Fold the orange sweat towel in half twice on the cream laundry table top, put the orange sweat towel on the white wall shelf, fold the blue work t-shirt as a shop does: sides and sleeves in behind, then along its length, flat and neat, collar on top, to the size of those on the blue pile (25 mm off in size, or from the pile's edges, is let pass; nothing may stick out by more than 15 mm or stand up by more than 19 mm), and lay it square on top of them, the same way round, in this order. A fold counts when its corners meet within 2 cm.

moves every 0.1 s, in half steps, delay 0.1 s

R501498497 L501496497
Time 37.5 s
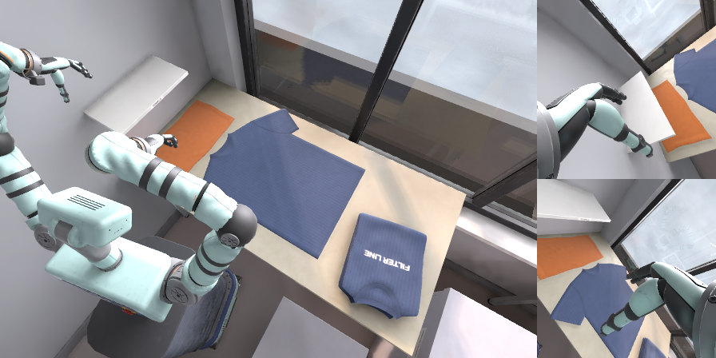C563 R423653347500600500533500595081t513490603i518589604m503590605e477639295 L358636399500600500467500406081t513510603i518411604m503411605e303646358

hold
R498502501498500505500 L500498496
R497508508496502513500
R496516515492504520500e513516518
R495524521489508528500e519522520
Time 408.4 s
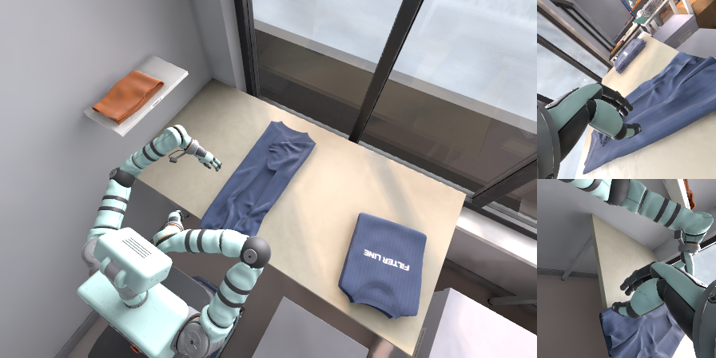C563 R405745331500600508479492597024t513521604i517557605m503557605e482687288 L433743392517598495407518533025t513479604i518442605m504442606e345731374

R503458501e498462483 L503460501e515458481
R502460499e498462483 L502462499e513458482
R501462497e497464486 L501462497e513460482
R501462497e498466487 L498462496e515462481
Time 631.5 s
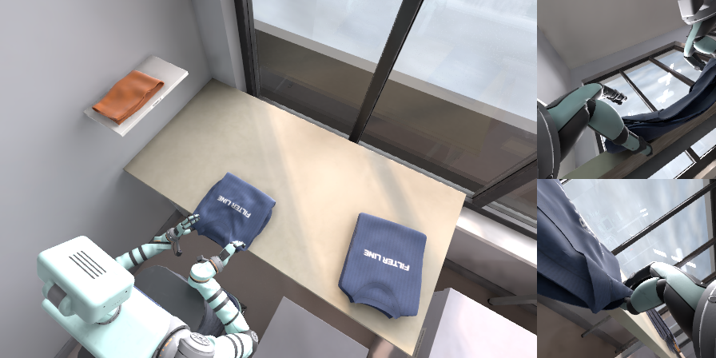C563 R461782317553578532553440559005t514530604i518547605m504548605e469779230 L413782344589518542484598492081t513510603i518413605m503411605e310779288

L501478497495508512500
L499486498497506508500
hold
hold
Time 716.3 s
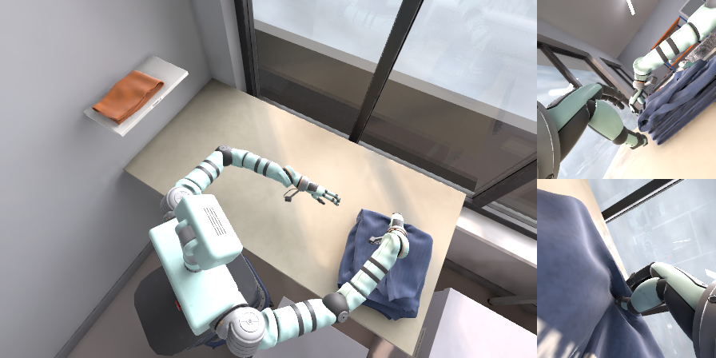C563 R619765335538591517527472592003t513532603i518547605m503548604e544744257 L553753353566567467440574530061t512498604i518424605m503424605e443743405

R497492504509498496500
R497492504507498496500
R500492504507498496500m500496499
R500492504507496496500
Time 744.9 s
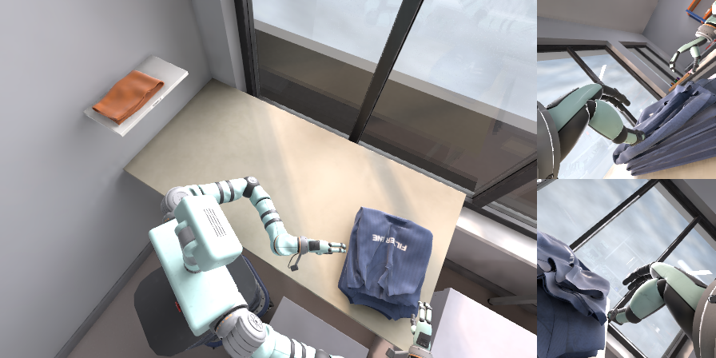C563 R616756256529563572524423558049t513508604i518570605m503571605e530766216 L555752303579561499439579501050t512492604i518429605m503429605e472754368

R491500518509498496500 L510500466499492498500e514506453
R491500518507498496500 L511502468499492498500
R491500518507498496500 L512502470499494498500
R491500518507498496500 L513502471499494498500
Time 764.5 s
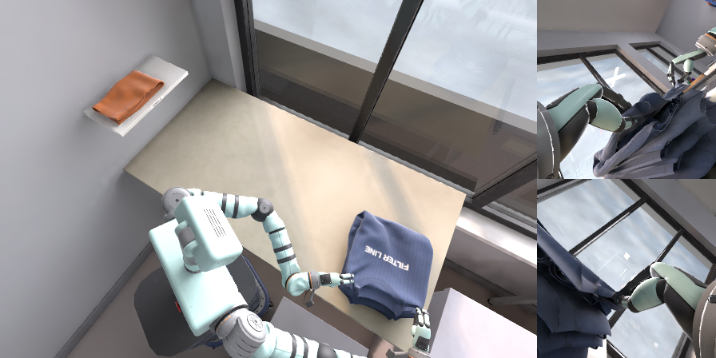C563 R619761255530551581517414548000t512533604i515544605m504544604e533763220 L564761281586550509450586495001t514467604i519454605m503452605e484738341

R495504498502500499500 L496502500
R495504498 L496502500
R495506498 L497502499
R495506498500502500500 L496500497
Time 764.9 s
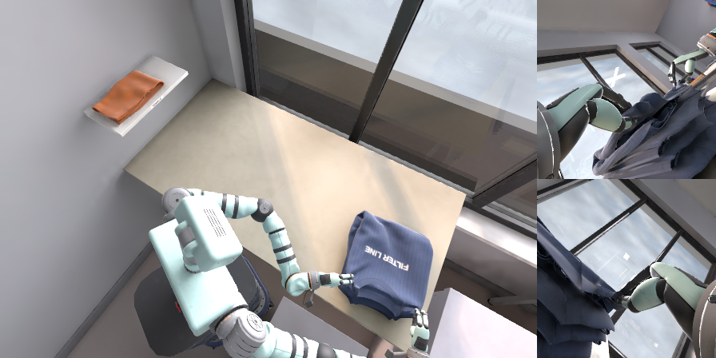C563 R618763254530550581517413547000t512533604i515544605m504544604e533763221 L564762281586550509450587495001t514467604i519454605m503452605e484739341

R495504498 L495500498
R494502496 L496502500
R495500498 L496500500
hold
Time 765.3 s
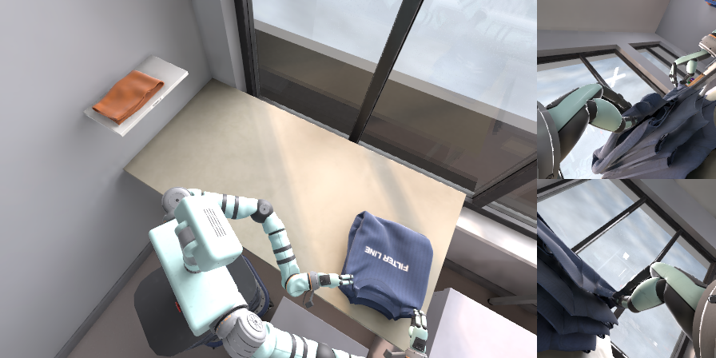C563 R618765254530550581517413547000t512533604i515544605m504544604e532764220 L564763281586550509450587495001t514467604i519454605m503452605e484740341

hold
hold
R498494501t502513495i501490496 L498494501t501487495i498509497
R498492501t501506498i501496498m500500499 L498492501t500494498i499504499m500502499
R496490502t501497500i502505500m500506501 L498492501t499503500i499497500m500497500
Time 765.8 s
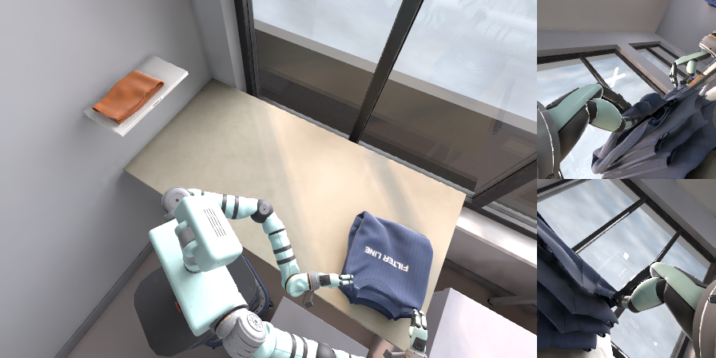C563 R618765254530550581517413547000t512533604i516544605m504544604e532764220 L564763281586550509450586495001t513467604i518453605m503452605e484740341

R497490504t500496501m500505501 L500492500t500504500m500498500
R497492504t500490501i502510500m500509501 L501492502t500509500i500492500m500494500
R497490504t500495501i501505501m500503501 L499492503t500505500i500496500m500498500
R497490504t500493500i500507500m500506500 L498492501t500507500i500494500m500494500
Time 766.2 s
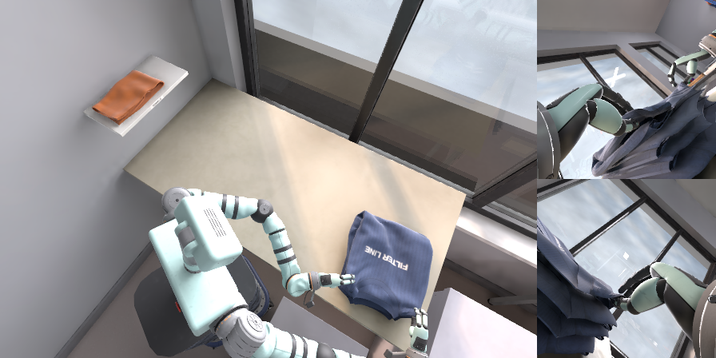C563 R618764254530550581518413547012t512527604i518552605m504552605e533764221 L565762281586550509450586495013t513473604i518448605m503448605e484739341

R496490504t500498500i500502500m500502500 L500490500t500503500i500497500m500497500
R496490504t500494500i500505500m500506500 Lt500505500i500495500m500494500
R497492504t500498500i500502500m500502500 L498492501t500503500i500497500m500497500
R497492504t500494500i500506500m500505500 L501492502t500505500i500495500m500495500
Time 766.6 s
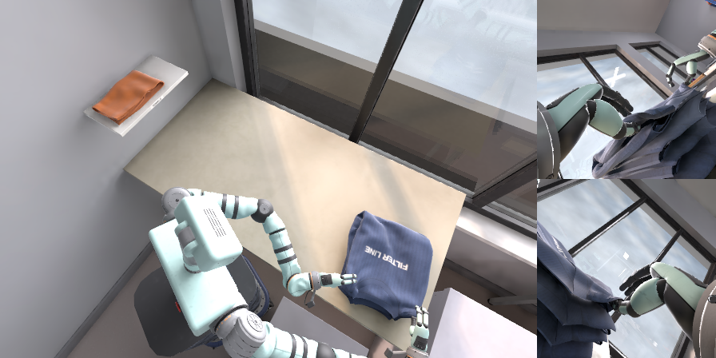C563 R619763255530550581517413547022t512522605i518557605m504557606e532764221 L565761281586550509450586495023t513478604i518443605m503443605e484739341

R496490502t500498500i500502500m500501500 L501492502t500503500i500497500m500498500
R496490502t500494500i500506500m500506500 L498492501t500505500i500495500m500495500
R496490500t500498500i500501500m500502500 L496490500t500503500i500497500m500498500
R489488483t500493500i500506500m500506500 L478490495t500506500i500494500m500494500e502498504
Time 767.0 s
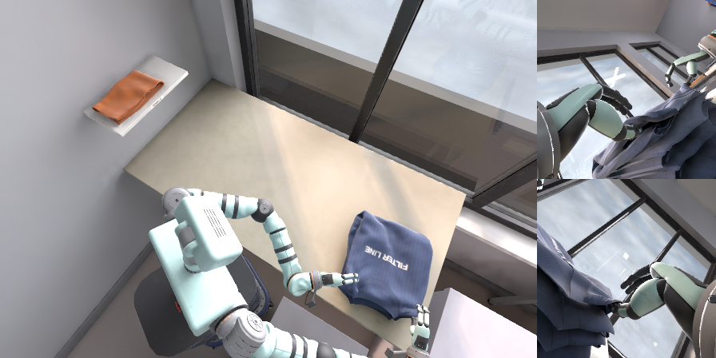C563 R619762255530550581517413547031t512518605i518562605m504561606e533764221 L566760281586550509450586495032t513483604i518438605m503438605e484738341

R481488462t500498500i500501500m500501500 L456488493t500503500i500498500m500498500e500504509
R477486453t500494500i500506500m500506500 L449484492t500505500i500495500m500495500
R477480458 L450482494
R485474474493500504500 L466478504502502504500
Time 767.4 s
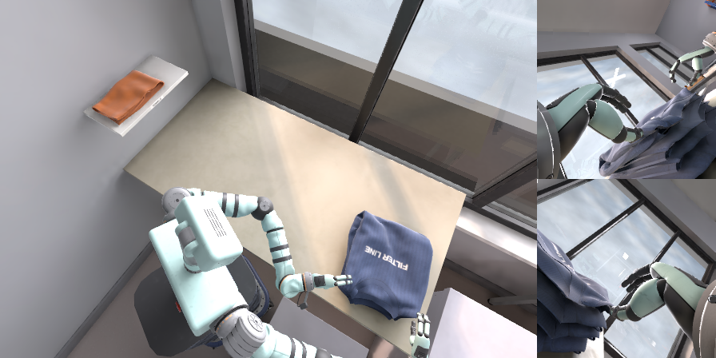C563 R615760246531550581517413547043t512512605i518567605m504567606e530765215 L556757279586550508450586495043t512488604i518432605m503433605e483740344

R493468490486500507500 L487474515503508510500
R497466499483500506500 L495472522502510513500
R497466499483500506500 L496472524503508514500e505458538
R496466497485500505500 L496472524503508514500
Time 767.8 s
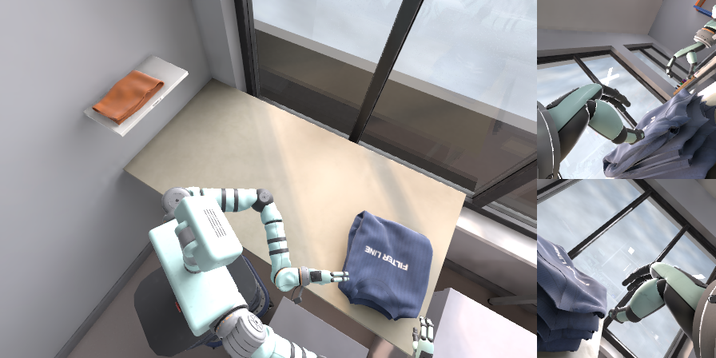C563 R615754244528559575521420555045t512511605i518568605m504569606e530762212 L554753282582557505443582499045t512489604i518431605m503432605e484736350

R496470500485500505500 L496474524502510513500
R496472502483502506500 L495478527502510513500
R498474501483502506500 L496480529503510514500
R498478501483500506500 L499480530503510514500
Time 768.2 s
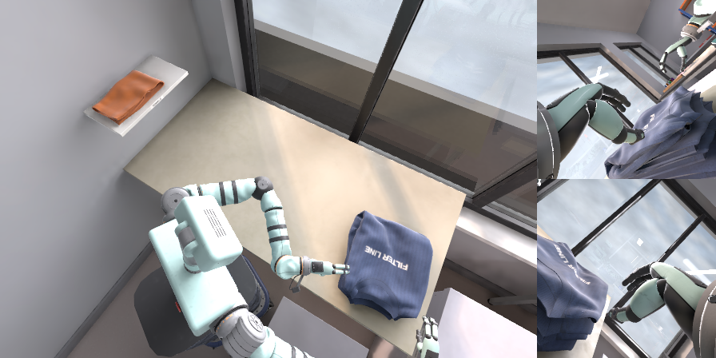C563 R614749244525570567526428565045t512511605i518568605m504569606e531758208 L554748288576565500435576505045t512489604i518431605m503432605e484728359

R498478501483500506500t501500500i500499500m500499500 L500480531502508513500i500501500m500501500
R499478503483500506500 L501484533502508513500e491456536
R497478504483500506500t500501500 L499484534503510514500t500499500i500502500m500502500
R497480504483502506500t500506500i500497500m500498500 L500482536504510513500t500495500i500503500
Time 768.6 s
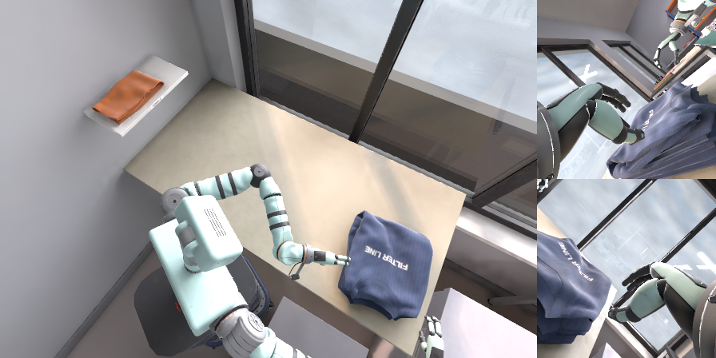C563 R615746244521579557529439574045t513511605i518568605m504568606e533752205 L554745294569572496428569512045t512490604i518432605m503432605e482719368

R500478504483502506500t500502500i500498500 L501482538503510514500t500498500i500502500m500502500
R500478504485500505500t500505500i500497500m500497500 L502484539503508514500t500495500i500503500
R498482505486500507500t500499500i500499500m500499500 L502482539502508513500t500499500i500501500m500502500
R501482506484502508500t500500499m500499500 L503484541502510513500t500496500i500503500
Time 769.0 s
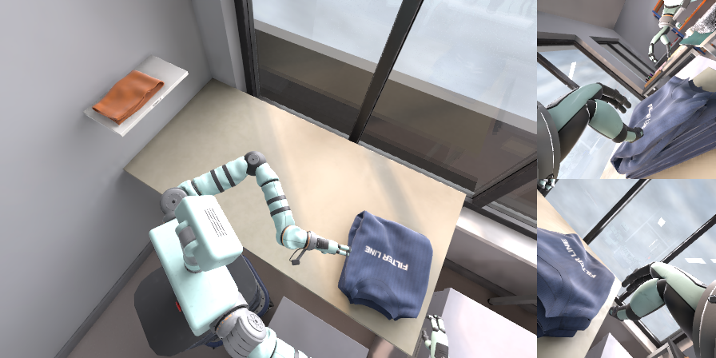C563 R615742245517588545533452581038t513515605i518565605m504565606e536744204 L555742304559580493422560519038t513485604i518435605m503435605e477708377

R501482506483502506500t500499500 L504486543503510514500t500501500i500499500
R499482507482500504500t500505500i500497500m500498500 L504486545503510514500t500496500i500503500m500502500e479456520
R501482506483500506500t500501500i500498500m500497499 L505484547503510514500t500501500i500500501m501500500
R501484506483502506500t500503500i500497500 L505486547503508514500t500496500i500503500m500502500
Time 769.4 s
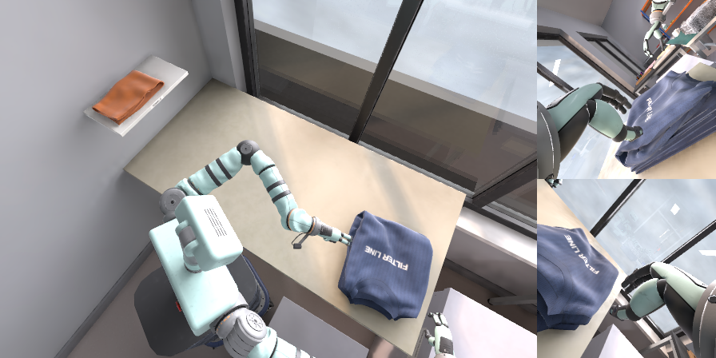C563 R616740246513593534535463586035t513516604i518563605m504564606e538739205 L556740312551585491418552526034t513484604i518437605m503436605e473702382

R500484509483502506500t500507499i500495499m500496499 L506488548502508513500t500499500i500501500m500502500
R503486510483500506500t500502500i500498500m500499500 L507488550502510513500t500496499i500504499
R503486510483500506500t500506499i500496499m500498500 L508488552503510514500t500499500i500501500m500502500
R501488511483500506500t500498501i500501501m500500501 L506490553503510514500t500497500i500503500
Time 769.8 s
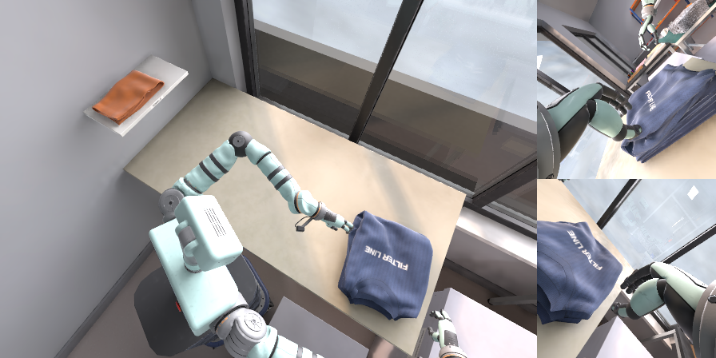C563 R617737247508597522537477590028t513520604i518560605m504561605e541732208 L558739323541590489416543533029t513481604i518440605m503438605e468693385

R500490509483502506500 L506490553503508514500t500501501i500499500
R503490510485502505500 L510490555504508513500i500499500
R504490512485500505500t500499500 L512488556504508512500i500499500
R503492514483500506500 L511492557504508512500t500501500
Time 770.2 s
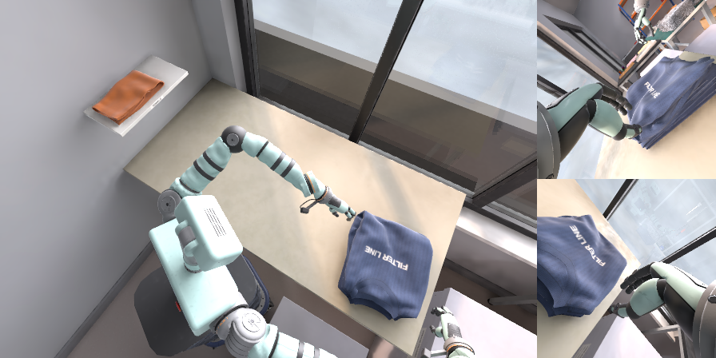C563 R618736248503599510539490592030t513518605i518561606m504561606e544726213 L560737335531594489414533539029t513481605i518439605m503439605e464681382

R503494514483500506500 L506498557502510513500
R500494509 L502498535
L498498510501502502500
L494496496
